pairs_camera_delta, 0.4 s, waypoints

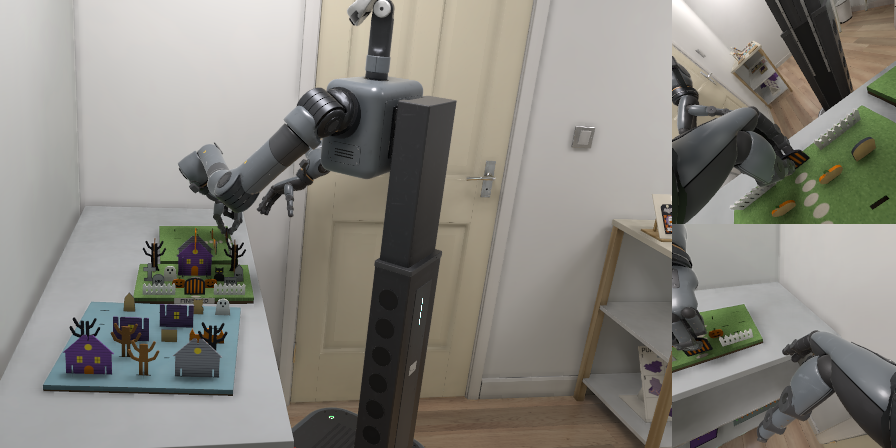R -200 -43 2242, -26 94 -21, -86 -13 49, 96, tips 17 -13 122, 29 106 123, 6 107 125, -18 107 121. L -335 17 2080, -6 95 31, -98 1 -20, 5, tips 16 -35 123, 24 -56 124, 6 -55 125, -13 -42 57. Base. Camera 764, 9 -94 -32

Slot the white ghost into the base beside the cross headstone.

R: position x=+0 y=+0 z=+0 rotation rx=+0.1 ry=+0.1 rz=+0.0 thumb thumb_x=+0 thumb_y=+0 thumb_z=+0 | L: position x=+2 y=-38 z=-34 rotation rx=+0.3 ry=-3.0 rz=-0.9 grip=+16 thumb thumb_x=+0 thumb_y=+7 thumb_z=+0 index index_x=+1 index_y=-10 index_z=+0 middle middle_x=+0 middle_y=-10 middle_z=+0 ring ring_x=+0 ring_y=+2 ring_z=+9 | base forward=+0 left=+0 turn_left=+0.0
